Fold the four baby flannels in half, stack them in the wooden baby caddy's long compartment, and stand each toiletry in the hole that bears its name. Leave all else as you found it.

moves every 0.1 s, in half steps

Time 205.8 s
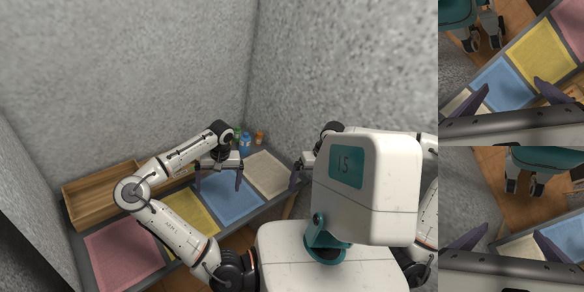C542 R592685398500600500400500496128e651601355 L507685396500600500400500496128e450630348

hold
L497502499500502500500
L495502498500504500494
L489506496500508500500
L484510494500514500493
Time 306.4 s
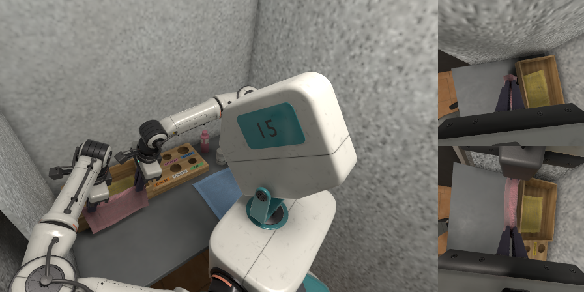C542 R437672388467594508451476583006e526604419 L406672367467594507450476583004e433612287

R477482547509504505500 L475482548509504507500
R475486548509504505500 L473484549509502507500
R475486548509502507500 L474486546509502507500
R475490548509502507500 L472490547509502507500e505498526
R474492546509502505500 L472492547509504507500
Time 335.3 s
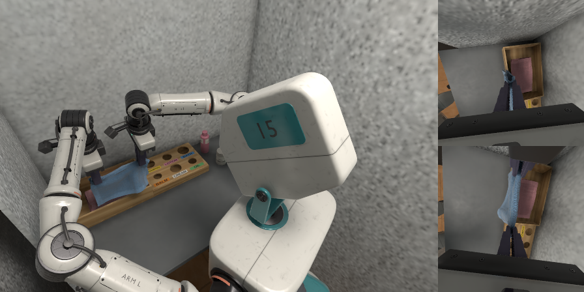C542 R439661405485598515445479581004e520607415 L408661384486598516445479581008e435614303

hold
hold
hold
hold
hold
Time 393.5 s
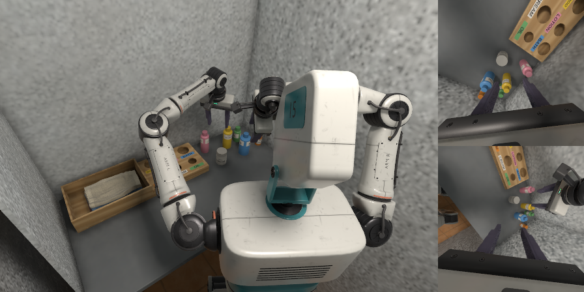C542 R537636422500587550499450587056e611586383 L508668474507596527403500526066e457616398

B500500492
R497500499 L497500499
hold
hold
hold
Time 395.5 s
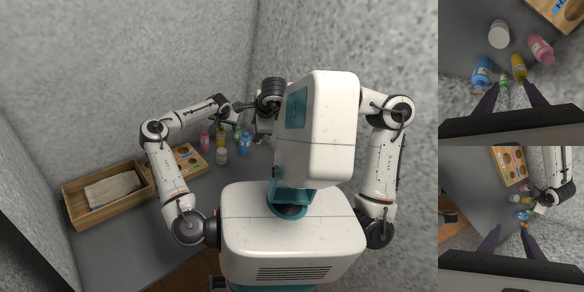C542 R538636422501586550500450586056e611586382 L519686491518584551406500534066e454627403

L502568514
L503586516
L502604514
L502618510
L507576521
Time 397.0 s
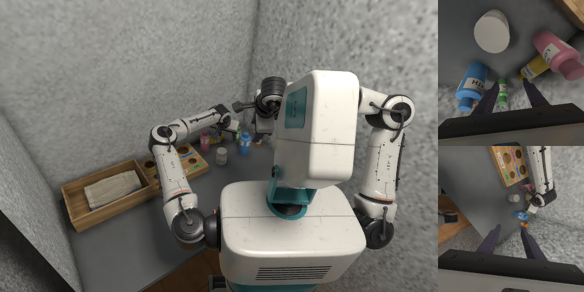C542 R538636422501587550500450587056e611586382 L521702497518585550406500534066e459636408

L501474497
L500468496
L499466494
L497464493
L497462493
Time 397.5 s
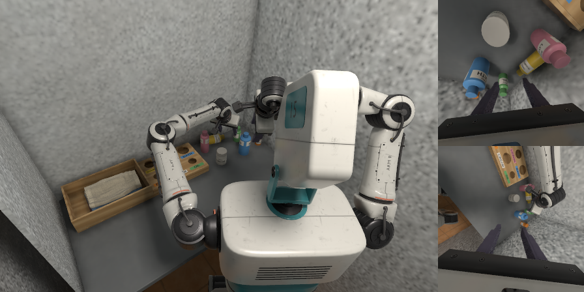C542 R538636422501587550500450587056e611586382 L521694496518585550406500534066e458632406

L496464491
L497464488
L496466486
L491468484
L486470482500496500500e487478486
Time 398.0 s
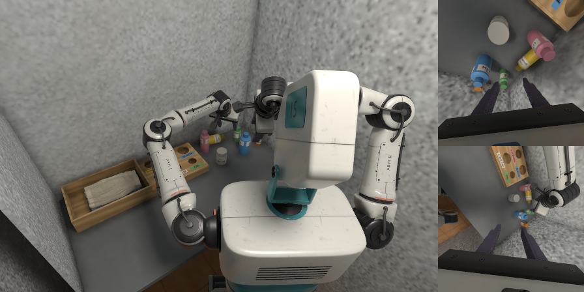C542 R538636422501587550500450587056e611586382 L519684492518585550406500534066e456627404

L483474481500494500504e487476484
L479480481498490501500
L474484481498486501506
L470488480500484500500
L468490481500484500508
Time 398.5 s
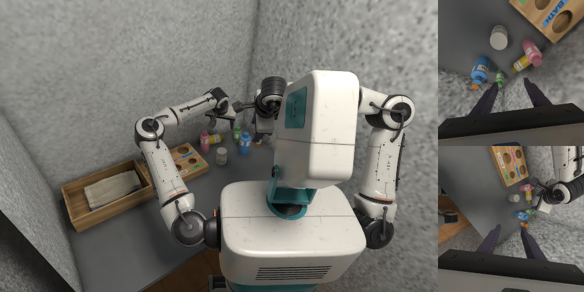C542 R538636422501587550500450587056e611586382 L513678487512585552403500523072e451622399

L466494482500484500500
L467494484500484500500
L467498484498484501500
L465504485498484501500
L466506486500486500500
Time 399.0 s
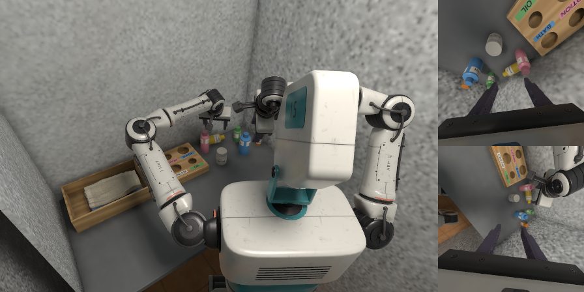C542 R538636422501587550500450587056e611586382 L504677483505585553400500509074e446621395

L465510489500486500500e483494486
L467512488500486500500
L467514490500488500500
L473516492500490500500
L475514493498490501500
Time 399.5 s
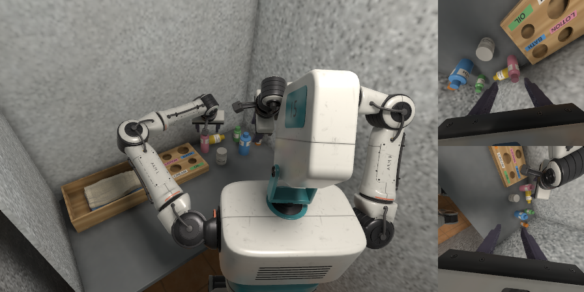C542 R538636422501587550500450587056e611586382 L495681480498585553400500496074e441621392

L482510495498492501500
L490506498
L496504500
hold
hold
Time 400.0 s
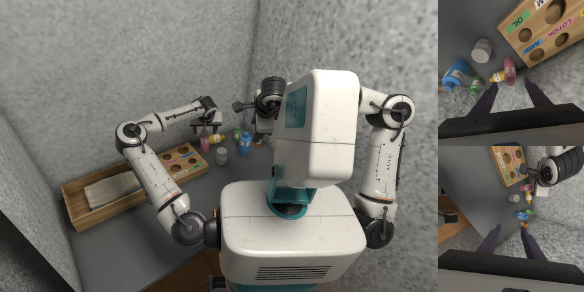C542 R538636422501587550500450587056e611586382 L492683479496585553400500493074e440621391

hold
L500502500
L501506502
L500510504
L500514504
L500518504
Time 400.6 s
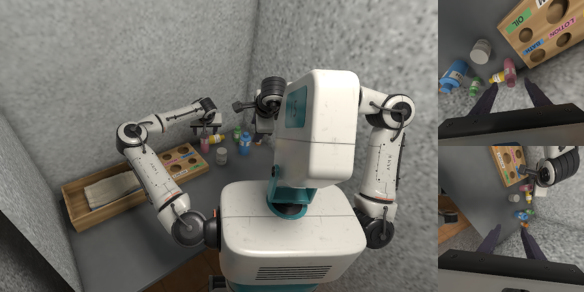C542 R538636422501587550500450587056e612586382 L492685480496585552400500493074e441622392

L501520506
L500520509
L500522509
L499522507
L501520506
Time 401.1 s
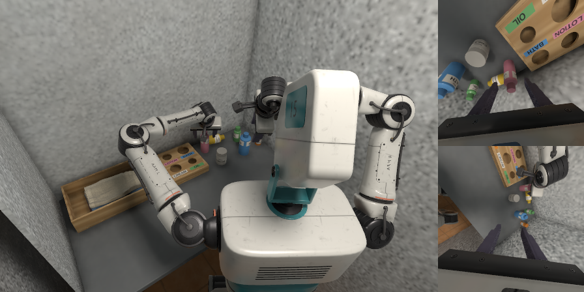C542 R538636422501587550500450587056e611586382 L492691482496585552400500492074e441625394

L501520508
L500520509e506500504
L500520509e506500504
L500518509e502508506
L498522510
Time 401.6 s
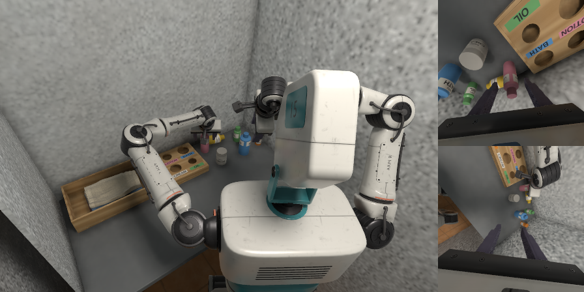C542 R538636422501587550500450587056e611586382 L492696484496585552400500492074e442627395

L498522510
L500520509
L500518511
L500518509
L500516509
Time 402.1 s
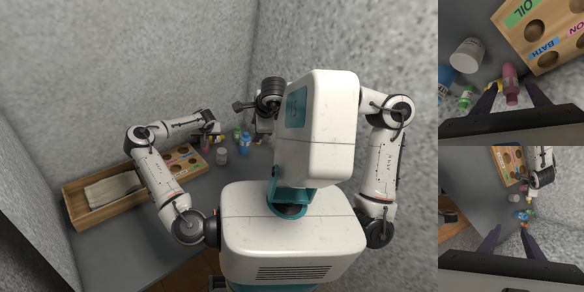C542 R538636422501587550500450587056e611586382 L491702487496585552400500493074e444630398

L501510506
L499506503
hold
hold
hold
L501500502502500499497
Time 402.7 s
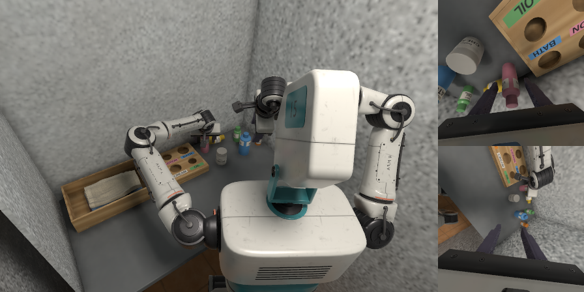C542 R538636422501587550500450587056e611586382 L491703488496585552400500493074e444631398

hold
L500500500
L499500498500500500497
hold
L500500500500500500497
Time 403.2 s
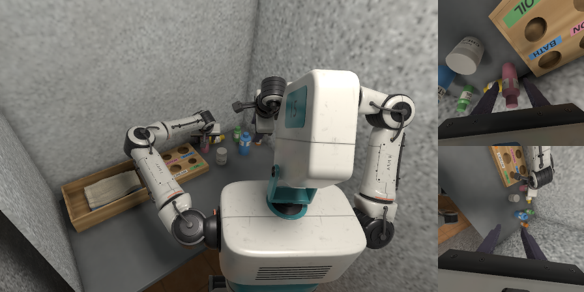C542 R538636422501587550500450587056e611586382 L491703488496585553400500493068e444631398

hold
L500500500500500500497
hold
L500500500500498500497
hold
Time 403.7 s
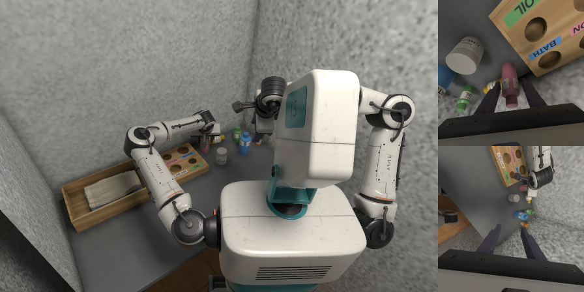C542 R538636422501587550500450587056e612586382 L491703488496585553400500492059e444631398

L500500500500500500497
L500500500
L500500500500500500497
hold
L500500500500500500497
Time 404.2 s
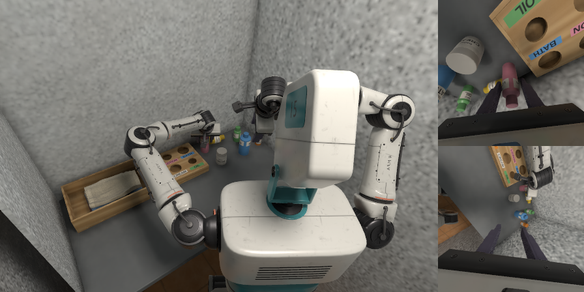C542 R538636422501587550500450587056e611586382 L491703488496585553400500492053e444631398

hold
L500500500500500500497
hold
L500500500500500500497
hold
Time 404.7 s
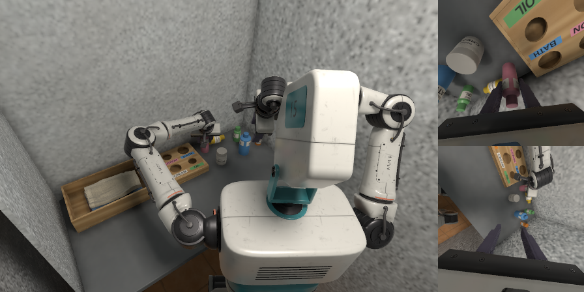C542 R538636422501587550500450587056e611586382 L491703488496585553400500492044e444631398

L500500500500500500497
hold
L500500500500500500497
hold
L500500500500500500497
hold
L500500500500500500497
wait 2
L500496500
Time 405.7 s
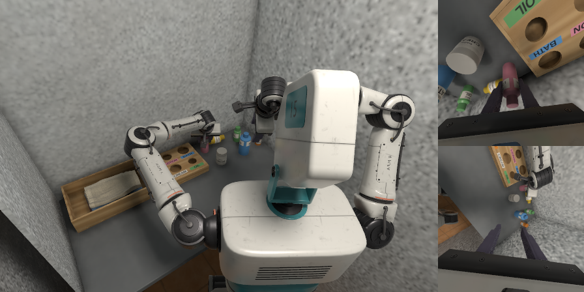C542 R538636422501587550500450587056e611586382 L491703488496585553400500492040e444631398

L500492500498500501497
L500482500
L502474499
L502468499
L500466500e502482495
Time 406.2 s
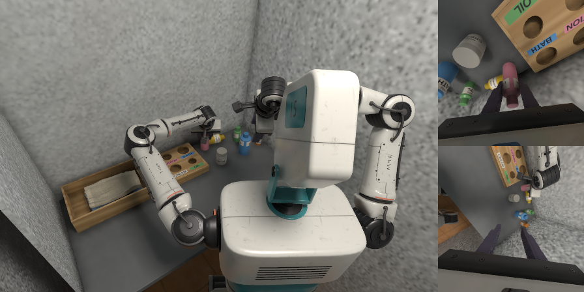C542 R538636422501587550500450587056e611586382 L492697487496585552400500492040e444629398

L497464499e501480493
L493464494
L488464492
L482470488500498500500
L473480483500496500500
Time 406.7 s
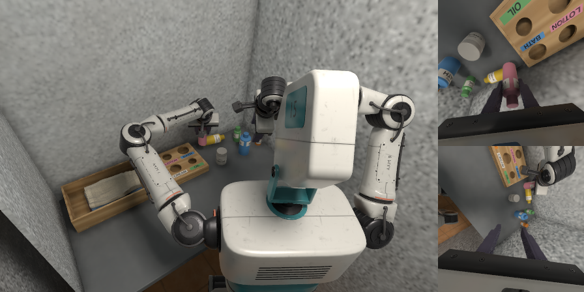C542 R538636422501587550500450587056e611586382 L488688485495585553400500491040e442625394

L465490480500496500500
L461496480500496500500
L458498479500494500500
L459498476498494501500e475496474
L457498475498494501500
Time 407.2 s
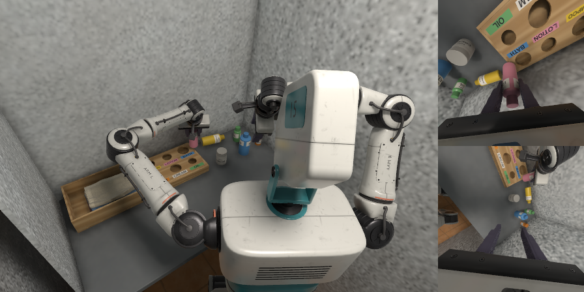C542 R538636422501587550500450587056e611586382 L477687479493585552401500486040e435625388

L455498476500494500500
L455500476500494500500
L456500478500494500500
L457498477500494500500
L457498477500494500500
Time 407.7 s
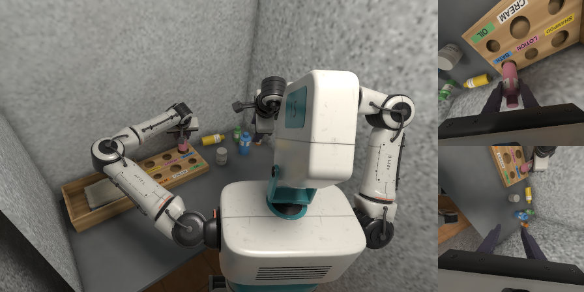C542 R538636422501587550500450587056e612586382 L465687473490585552402500481040e427627379

L458500479498494501500
L461500480498494501500e482504473
L463500481501494502500e484500472
L464498483
L466500482500496500500
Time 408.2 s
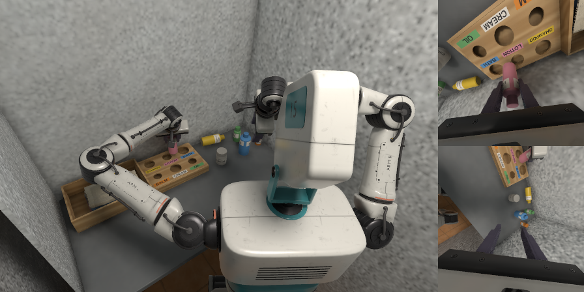C542 R538636422501587550500450587056e612586382 L455687468487585551403499477040e421629372

L469506485500494500500
L475510487500494500500
L480514489
L483514492500498500500
L489512496500498500500
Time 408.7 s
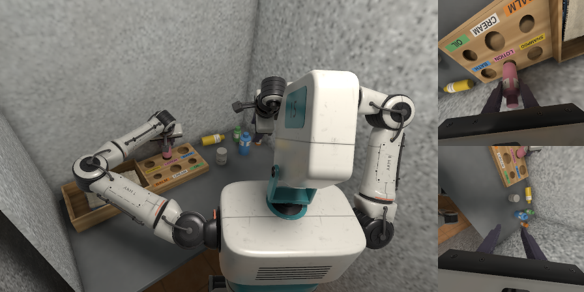C542 R538636422501587550500450587056e612586382 L448691465485585551404500473040e418632367

L495506498
L497502499
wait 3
L500500500
L500502500
L500506500
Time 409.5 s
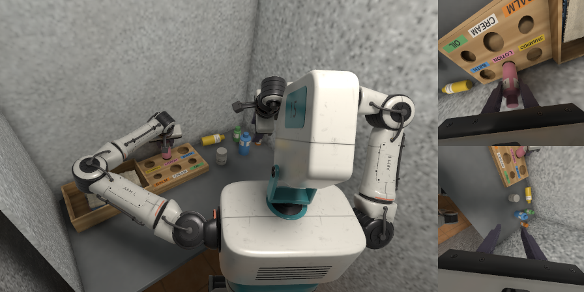C542 R538636422501587550500450587056e611586382 L447692465485585551404500472040e418633367

L500506500
L500506500
L500506500
L500506500
L500504500
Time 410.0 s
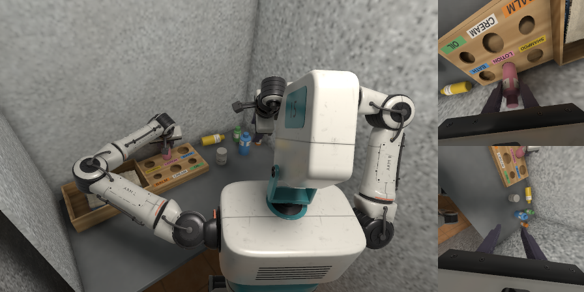C542 R538636422501587550500450587056e611586382 L447694465485585551404500472040e418634367

L500504500
L502506499
L502508499
L500508500
L500508500
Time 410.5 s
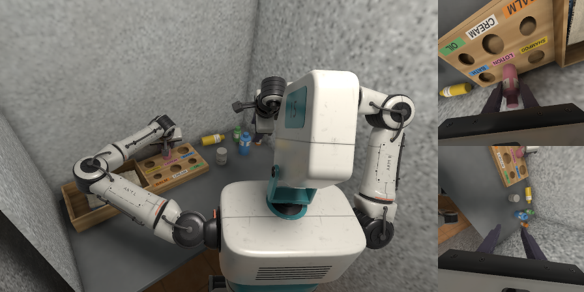C542 R538636422501587550500450587056e611586382 L448695465485585551404500472040e418634367

L500510500
L500510500
L500510500
L500510500
L500510500
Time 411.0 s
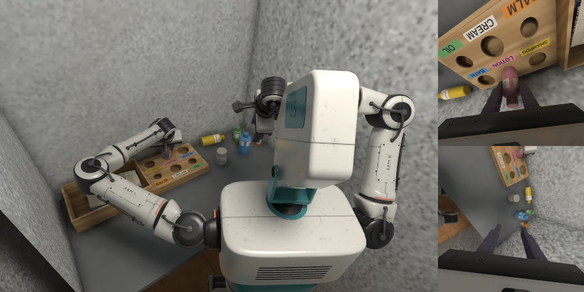C542 R538636422501587550500450587056e611586382 L447699465485585551404500472040e417635367

L500510500
L500508500
L499508498
hold
L500504500
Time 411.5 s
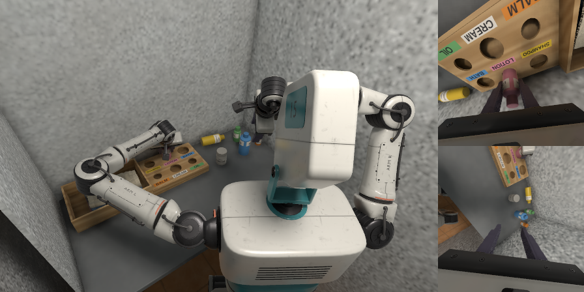C542 R538636422501587550500450587056e611586382 L447701465485585551404500472040e417636367

L500506500
hold
L500500500
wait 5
L500500500500500500527
hold
hold
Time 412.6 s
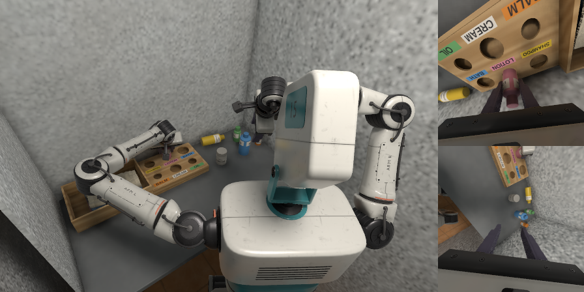C542 R538636422501587550500450587056e611586382 L447701465485585551404500472040e417636367

hold
hold
hold
hold
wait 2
L499496498
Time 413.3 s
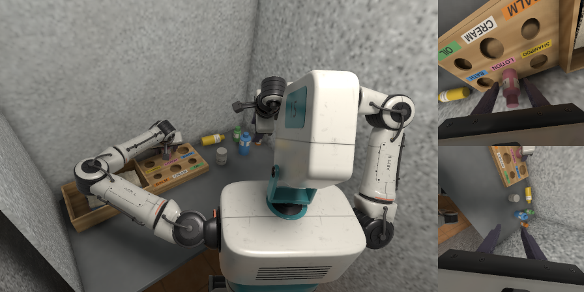C542 R538636422501587550500450587056e611586382 L447701465485585551404500472067e417636367

L500490496
L501482493
L501476493
L502474490
L505472487
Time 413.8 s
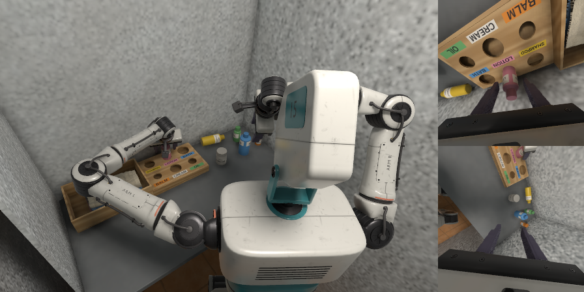C542 R538636422501587550500450587056e611586382 L448695462485585551404500472067e417636366

L506470484
L505468482
L508470479
L514470477500502500503
L520470476500504500500
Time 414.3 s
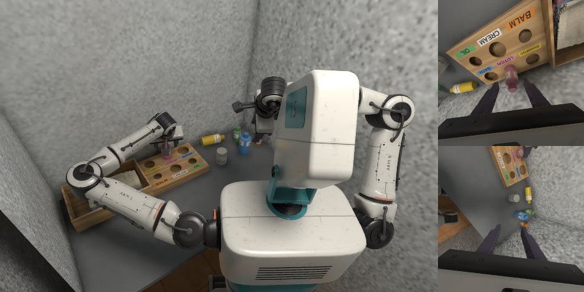C542 R538636422501587550500450587056e611586382 L450687457486585551404500473067e416635362

L528474475498506501505
L534476477500508500500
L538478481500510500500
L544482485499512498500e506484504
L551486493500512500504e512474512
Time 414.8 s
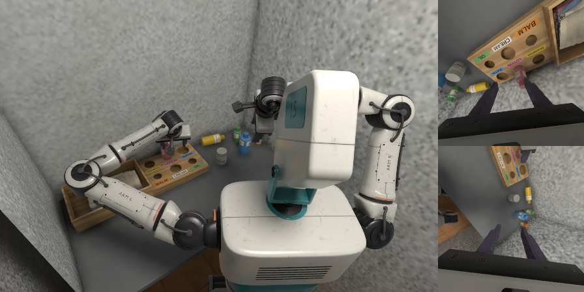C542 R538636422501587550500450587056e611586382 L461680451491585552402500482077e416632362

L555490502500512500500e517476523
L557492510498512501500
L558492512499514498500
L559494511499514498504
L560494513500512500500
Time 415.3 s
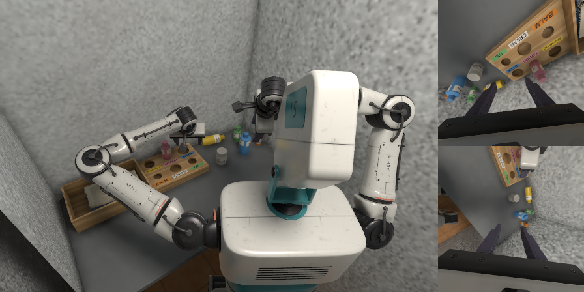C542 R538636422501587550500450587056e611586382 L477678454497585552400500494080e421626369

L562494517500512500500
L563494519500512500500
L563496519502512499503e532478534
L564496518502514499500
L562496517500512500500
